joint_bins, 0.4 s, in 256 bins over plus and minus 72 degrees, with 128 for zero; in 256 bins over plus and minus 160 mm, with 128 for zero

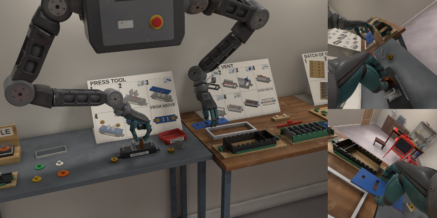R joints 41 74 -110 121 69 -65 -128, 84 -343 93, 1 -2 -100, -100 0 -1, 47, tips 15 16 124, 24 77 125, 6 78 125, -10 43 56. L joints 0 37 -81 115 13 -42 -12, 86 -20 71, 0 0 -100, -1 100 0, 18, tips 15 -30 124, 23 -63 125, 6 -63 126, -10 -40 67. Torso joints 567. Base. Camera -1248 274 737, 89 -27 -37, -30 -95 -4

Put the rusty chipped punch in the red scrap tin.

128 128 128 128 128 128 128 84 128 128 128 128 128 128 128 128 128 128 128 128 128 127 128 125 128 130 127 46 128 128 128 128 128 128 128 128 128 128 128 128 128 128 128 128
